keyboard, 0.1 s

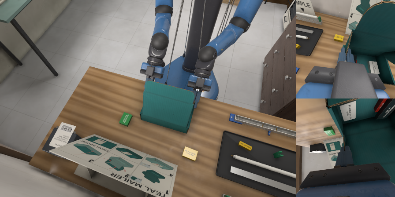R -42 726 435, -27 62 -73, 93 -1 -36, 2. L 158 738 368, -28 48 -83, -95 -1 32, 6. Base. Camera 1680, -5 88 48, 100 5 0

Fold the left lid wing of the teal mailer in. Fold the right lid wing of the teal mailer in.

R> d1 f6 w5 k4 q1 j2 x2 L> d2 f7 w4 k4 j1 x6
